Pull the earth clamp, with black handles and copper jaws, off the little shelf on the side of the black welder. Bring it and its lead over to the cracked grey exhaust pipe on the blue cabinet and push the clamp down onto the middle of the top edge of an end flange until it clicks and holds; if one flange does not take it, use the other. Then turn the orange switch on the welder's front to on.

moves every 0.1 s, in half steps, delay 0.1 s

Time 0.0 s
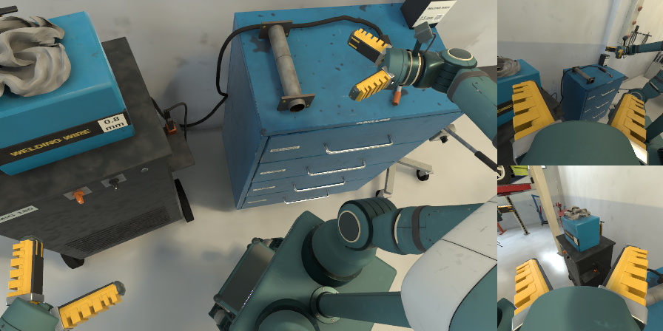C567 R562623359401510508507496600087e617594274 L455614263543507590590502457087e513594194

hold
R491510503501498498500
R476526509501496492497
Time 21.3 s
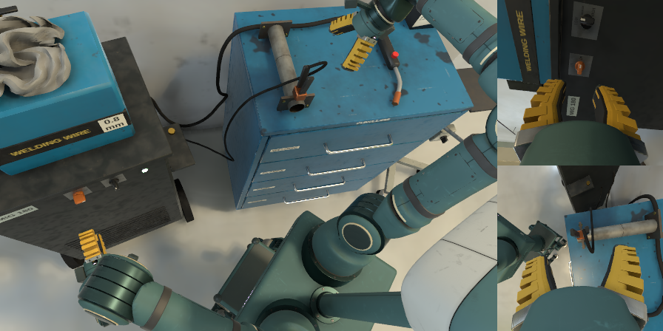C567 R569645388455589491480500598076e616594312 L418733290459500591499600499041e459652255

hold
hold
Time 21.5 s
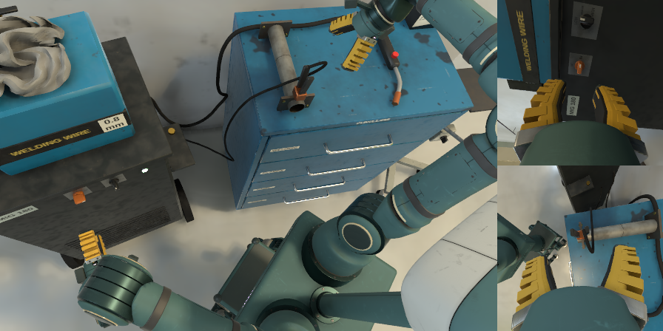C567 R569645388455589491480500598076e616594312 L418733290459500591499600499041e459652255

hold
hold
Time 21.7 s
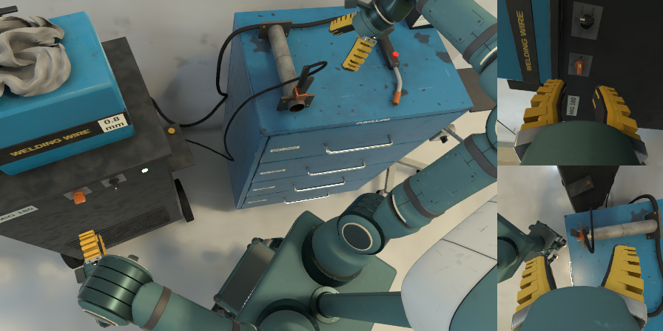C567 R569645388455589491480500598076e616594312 L418733290459500591498600499041e459652255

hold
hold
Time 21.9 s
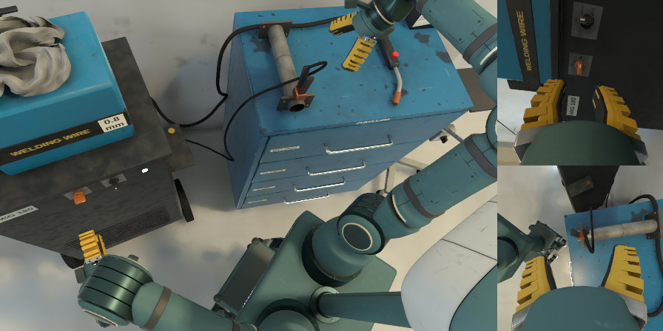C567 R569645388455589491480500598076e616594312 L418733290459500591499600499041e459652255

hold
hold
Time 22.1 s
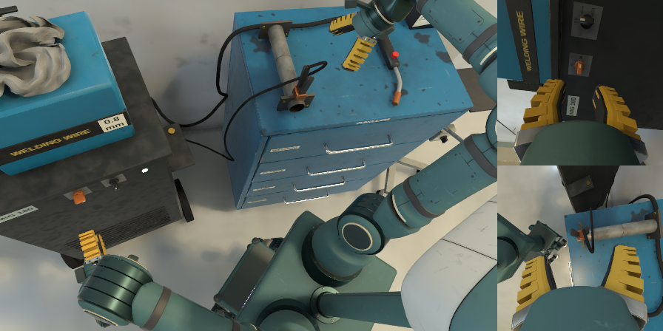C567 R569645388455589491480500598076e616594312 L418733290459500591499600499041e459652255

done
